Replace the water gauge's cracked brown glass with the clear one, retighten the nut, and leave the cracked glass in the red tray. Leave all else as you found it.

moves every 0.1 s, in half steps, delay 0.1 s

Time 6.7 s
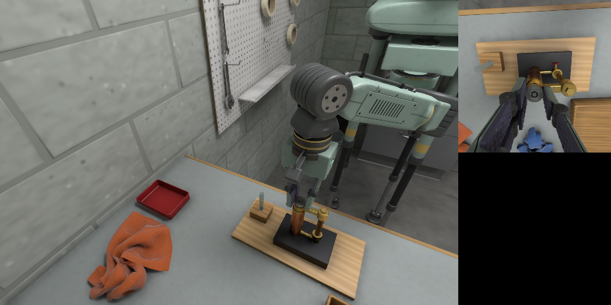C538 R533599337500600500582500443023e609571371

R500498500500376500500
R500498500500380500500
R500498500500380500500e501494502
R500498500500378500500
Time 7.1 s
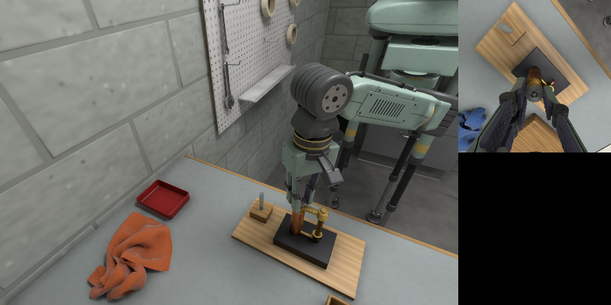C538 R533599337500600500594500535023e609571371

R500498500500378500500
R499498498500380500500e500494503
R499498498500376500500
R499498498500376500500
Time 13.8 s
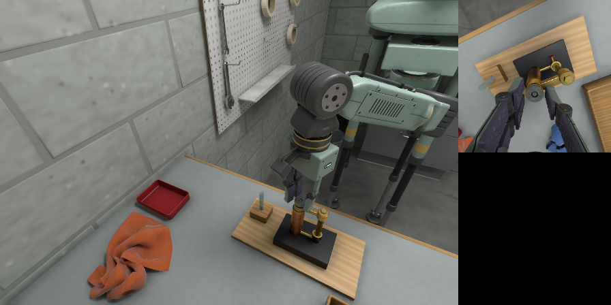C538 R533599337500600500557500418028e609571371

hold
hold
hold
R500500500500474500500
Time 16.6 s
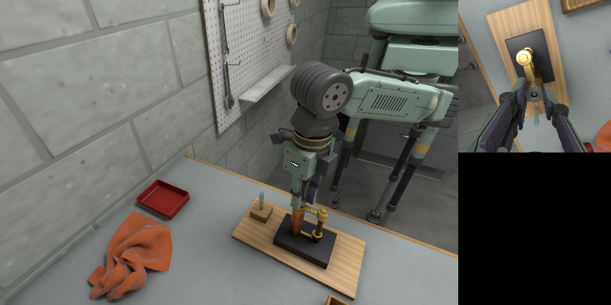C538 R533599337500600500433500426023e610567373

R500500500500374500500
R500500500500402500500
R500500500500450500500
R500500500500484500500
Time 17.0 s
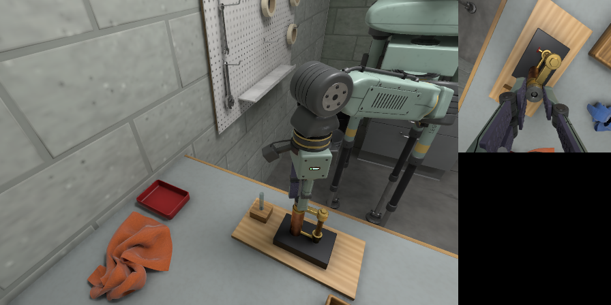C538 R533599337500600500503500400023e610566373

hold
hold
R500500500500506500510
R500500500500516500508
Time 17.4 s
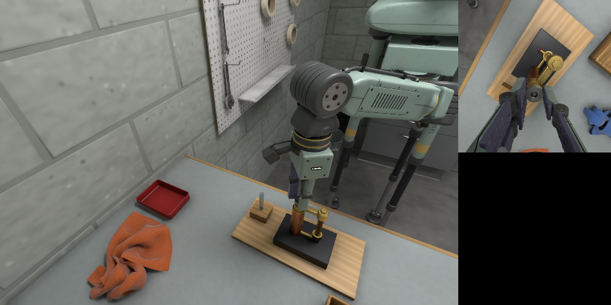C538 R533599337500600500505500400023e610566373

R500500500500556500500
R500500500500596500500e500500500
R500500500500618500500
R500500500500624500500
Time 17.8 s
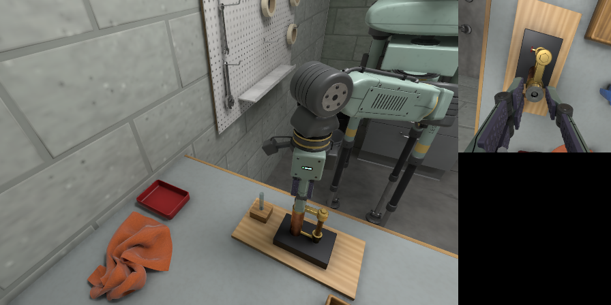C538 R533599337500600500460500408031e610566373

R500500500500624500500e499506498
R500502500500624500500
R500500500500626500500
R500500500500624500500e497502500
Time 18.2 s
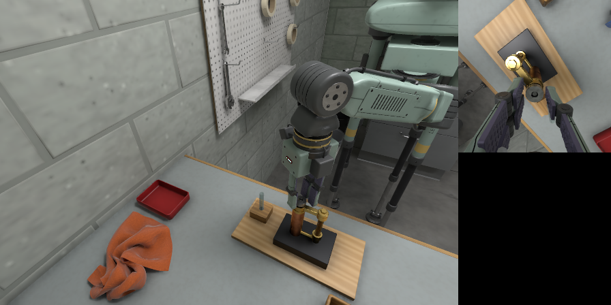C538 R533599337500600500404500472031e610567373

R500500500500624500500
R502500499500622500500
R500500500500622500500e499504498
R500500500500626500500
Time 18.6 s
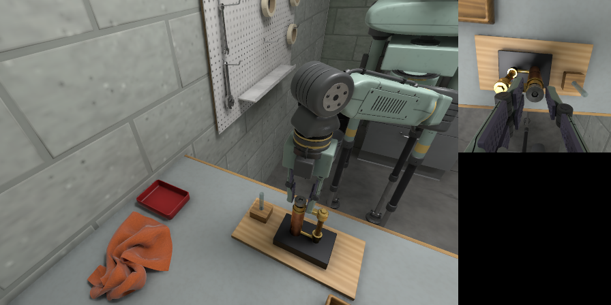C538 R533599336500600500417500555031e610569372

R500500500500626500500
R500500500500622500500e500502500
R498500501500624500500
R500500500500624500500
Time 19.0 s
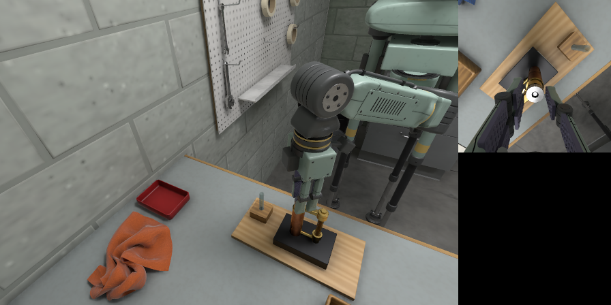C538 R533599336500600500479500598031e609569372

R500502500500624500500e500502500
R500502500500626500500
R500498500498624501500
R500498500500626500500e500502500
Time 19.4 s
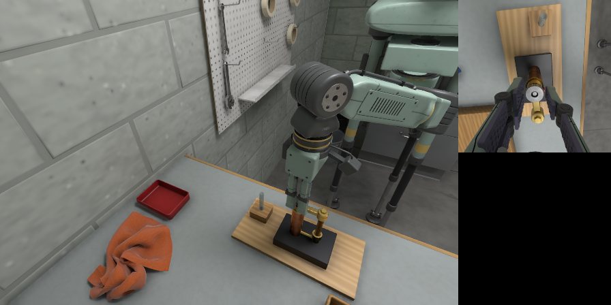C538 R533599337500600500570500571031e609570372

R500500500500622500500
R500500500500624500500
R500500500500622500500e500502500
R500500500500624500500
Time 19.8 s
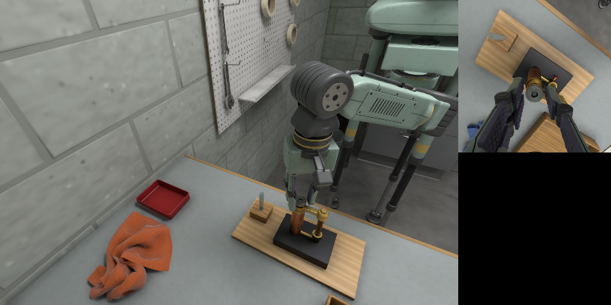C538 R533599337500600500600500493031e609571372

R500500500500626500500
R500502500500616500500e500500500
R498500501500574500500
R500498500
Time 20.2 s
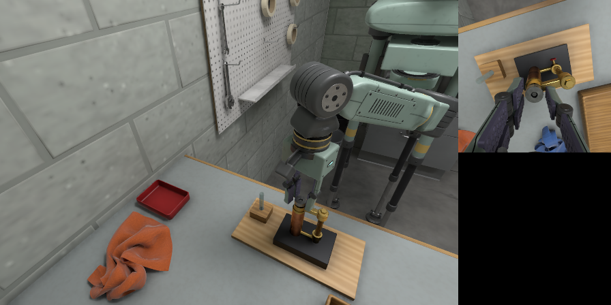C538 R533599337500600500562500422031e609571372

R500500500500506500500
hold
hold
R500500500500498500487
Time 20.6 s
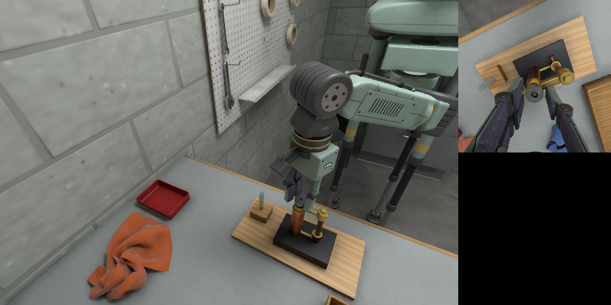C538 R533599337500600500557500418031e609571372

hold
hold
hold
hold
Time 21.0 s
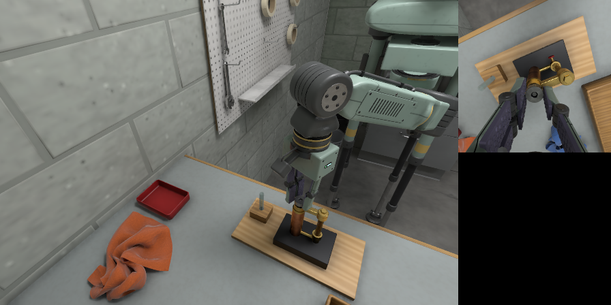C538 R533599337500600500558500418024e609571372

hold
R500500500500492500500
R500498500500452500500
R499498498500406500500
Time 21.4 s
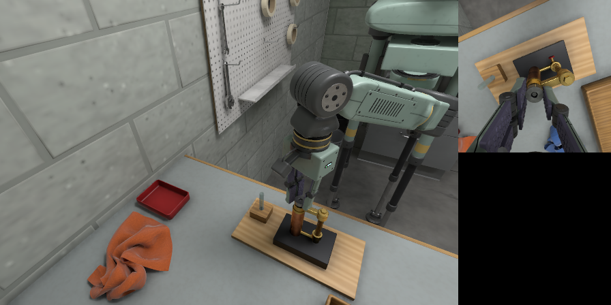C538 R533599337500600500562500421023e609571372

R499498498500382500500e502496503
R499498498498374501500
R499498498498374501500
R499498498500372500500e501496502
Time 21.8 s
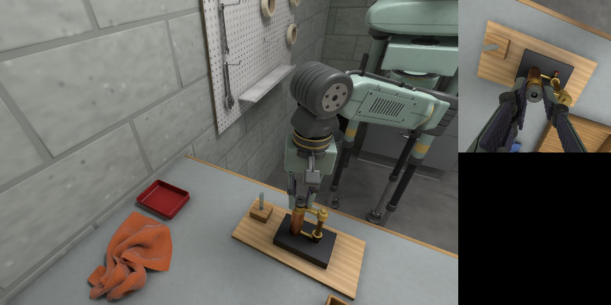C538 R533599337500600500600500492023e609571372

R499498498500376500500
R499498498500374500500
R499498498500376500500e500494503
R499498498499376498500
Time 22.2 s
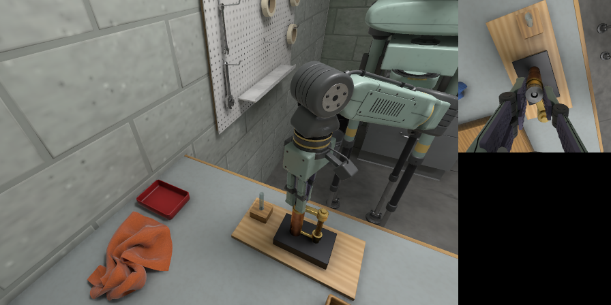C538 R533599337500600501570500571023e609571372

R499498498499374498500
R499498498500374500500e501496502
R499498498498374501500
R500498497498376501500e506490501
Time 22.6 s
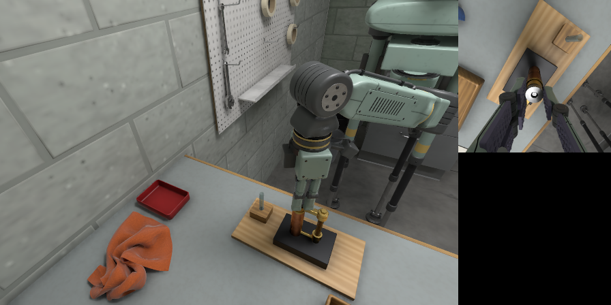C538 R533599337500600500489500599023e609570372

R502498499500374500500
R500498500500376500500
R500498500500376500500e501494502
R500498500500376500500
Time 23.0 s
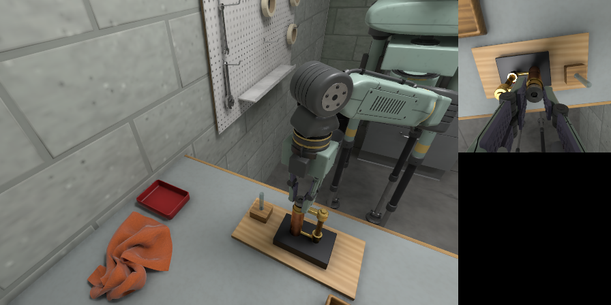C538 R532599337500600500417500555023e609569372

R500498500500374500500
R500498500500374500500e500492503
R500498500500372500500
R500498500500376500500
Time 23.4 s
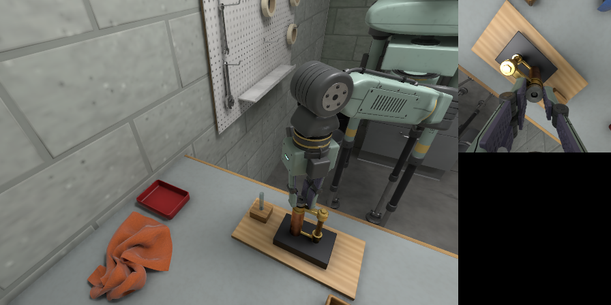C538 R533599337500600500405500470023e610568372

R500498500500376500500e500492503
R500498500500374500500
R500498500500376500500
R500498500500382500500e500492503
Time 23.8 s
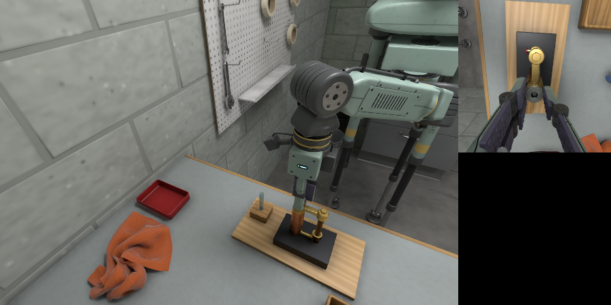C538 R533598337500600500462500407023e610567373

R500498500500424500500
R500498500500468500500
hold
hold
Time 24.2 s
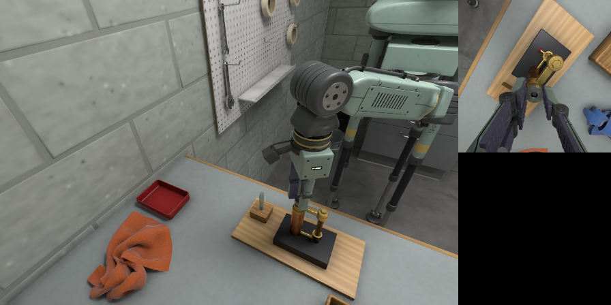C538 R533598337500600500507500400023e610566373

R500498500500504500510
R500498500500516500508
R500498500500556500500
R500502500500596500500
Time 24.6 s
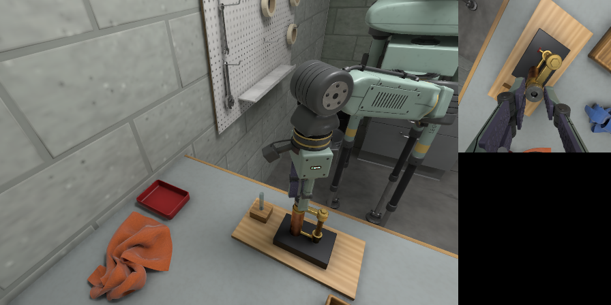C538 R533598336500600500498500400030e610566373

R500502500500618500500e499504498
R500502500500626500500
R500500500500624500500
R500500500500626500500e499502498
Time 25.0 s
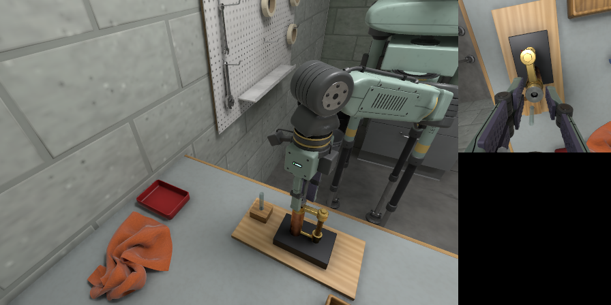C538 R533598337500600500425500434031e610567373

R499500498500624500500
R500498500500624500500
R500502500500622500500e499504498
R500502500500626500500
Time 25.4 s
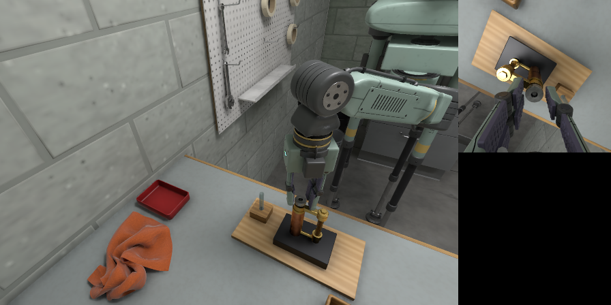C538 R533598336500600500401500514031e610568372

R500500500500626500500
R500498500500624500500e497502500
R500500500500622500500
R500500500500626500500
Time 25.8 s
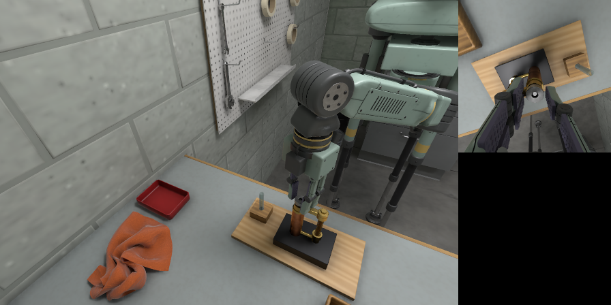C538 R533598336500600500449499586031e609569372

R500502500500624500500e501502502
R498500501498624501500
R500498500498624501500
R500500500500622500500
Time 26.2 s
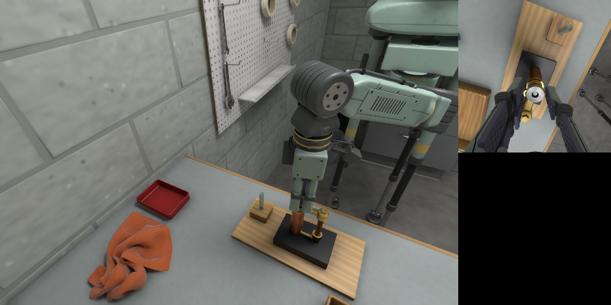C538 R532598337500600500533500594031e609569372

R500502500499622498500e498500501
R500500500500626500500
R501498502500624500500
R500500500500622500500e502502499
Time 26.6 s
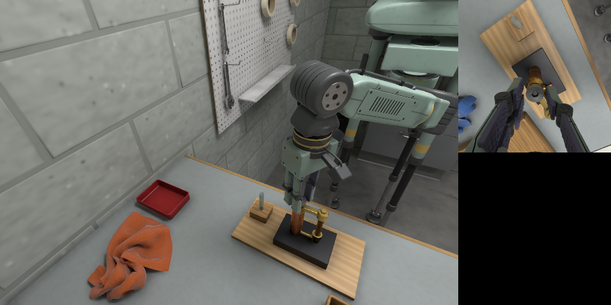C538 R533598336500600500594500535031e609570372

R498500501500624500500
R500500500500626500500
R500500500500626500500e500502500
R500500500500614500500
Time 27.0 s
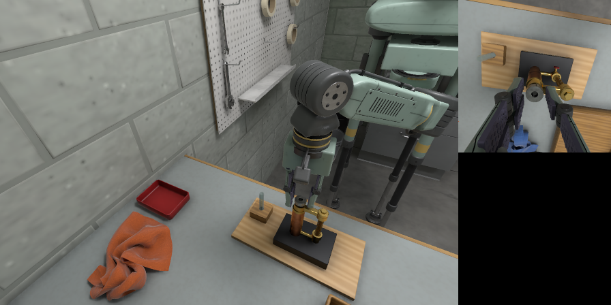C538 R533598337500600500587500451031e608571372

R500500500500576500500
R500500500500532500500
hold
R500500500
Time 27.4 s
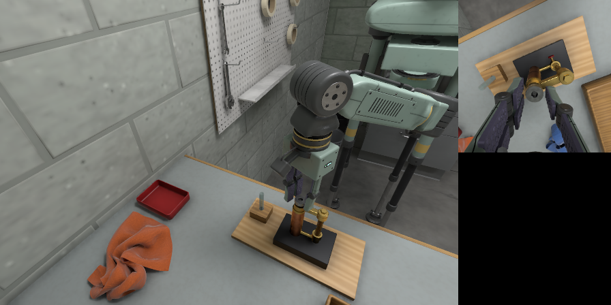C538 R533598336500600500557500418031e608571372

R500500500500500500487
hold
hold
hold
hold
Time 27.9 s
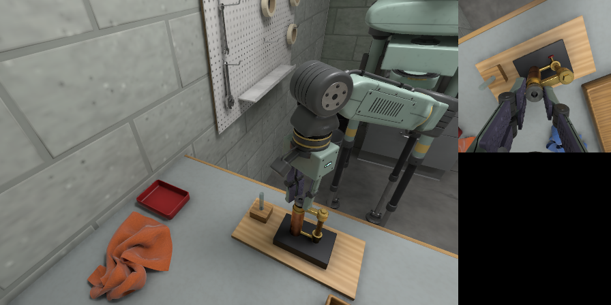C538 R533598337500600500557500418024e608571372

hold
R500500500500492500500
R500500500500450500500
R500500500500406500500e504494502
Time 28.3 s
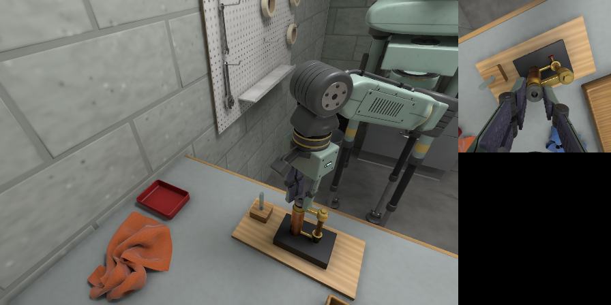C538 R533598337500600500559500419023e608571372

R500500500500382500500
R500500500498376501500
R500500500500376500500e503498500
R500500500500374500500
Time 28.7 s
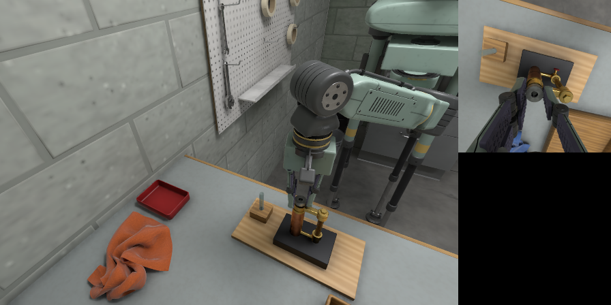C538 R533598337500600500598500480023e609571372

R500500500500372500500
R500500500500376500500e503496500
R499500498500376500500
R499500498500374500500
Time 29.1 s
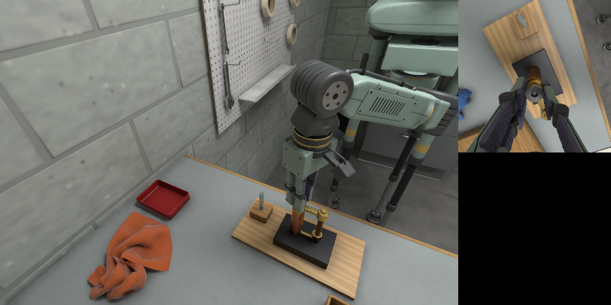C538 R533598337500600500578500563023e609570372

R499500498500376500500e502494503
R499500498500376500500
R499500498500374500500
R499500498500374500500e504498502
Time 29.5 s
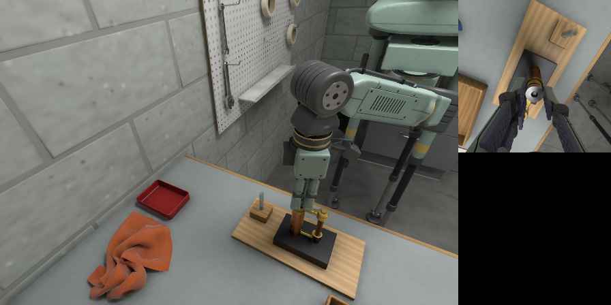C538 R533598337500600500501500600023e609569372

R499500498500374500500
R499500498500374500500
R499500498500376500500e504494502
R500500500500378500500
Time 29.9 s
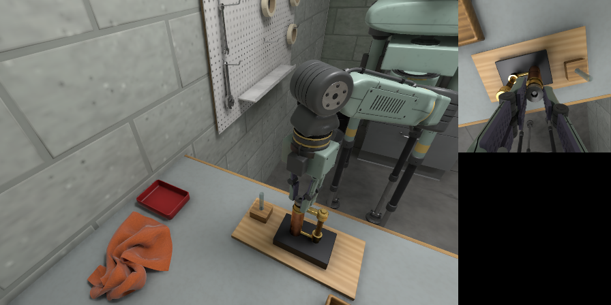C538 R533598337500600500422500563023e609569372

R500500500500376500500
R500500500500376500500e502494503
R500500500500374500500
R500500500500376500500
